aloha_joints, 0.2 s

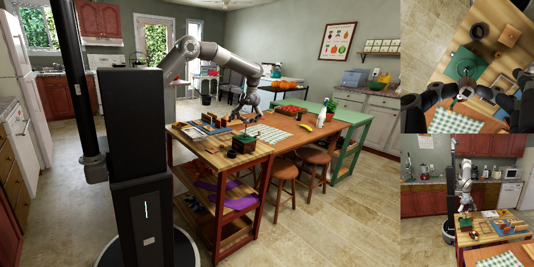R joints 77 40 -17 73 -11 83 -158, 95 -648 988, 2 2 -100, 78 63 3, 30, tips 0 -28 158, 30 95 176, 0 25 160, -30 95 176. Torso joints 709. Base. Camera -796 77 1362, 83 -40 -38, -42 -91 3
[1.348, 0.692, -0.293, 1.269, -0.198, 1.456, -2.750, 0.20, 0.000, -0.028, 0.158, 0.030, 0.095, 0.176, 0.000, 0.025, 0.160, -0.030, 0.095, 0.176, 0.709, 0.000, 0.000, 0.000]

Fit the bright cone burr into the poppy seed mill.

[1.345, 0.694, -0.290, 1.280, -0.193, 1.430, -2.749, 0.10, 0.000, -0.014, 0.151, 0.030, 0.096, 0.176, 0.000, 0.004, 0.149, -0.030, 0.095, 0.176, 0.709, 0.000, 0.000, 0.000]
